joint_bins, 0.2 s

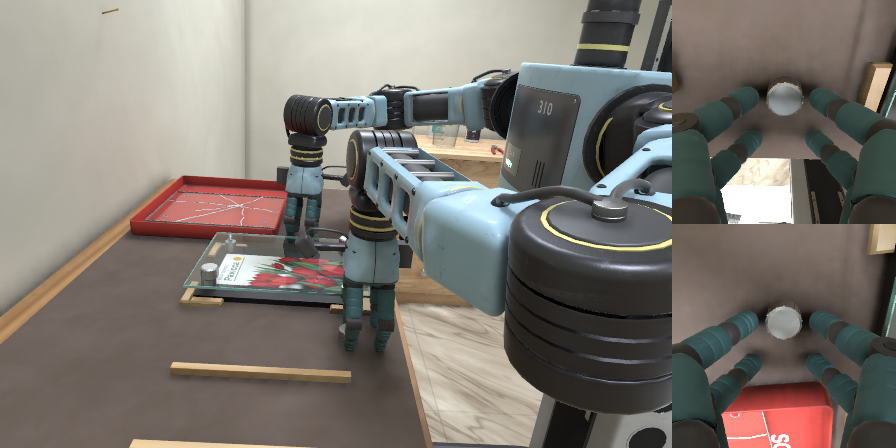R joints 74 50 -78 111 80 -93 -25, 443 -184 785, 0 0 -100, 10 99 0, 35, tips 19 -26 131, 19 26 131, -19 25 131, -19 -26 131. L joints 76 52 -85 131 -100 91 -11, 347 141 785, 0 0 -100, 1 -100 0, 35, tips 18 25 131, 19 -25 131, -19 -25 131, -19 25 131. Torso joints 558. Base. Camera 410 653 1118, -3 -94 -35, -100 1 7

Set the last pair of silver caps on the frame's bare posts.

128 128 128 128 128 128 128 41 128 133 128 128 122 128 128 122 128 128 134 128 128 128 128 128 128 128 128 39 128 122 128 128 134 128 128 134 128 128 122 127 128 128 128 128
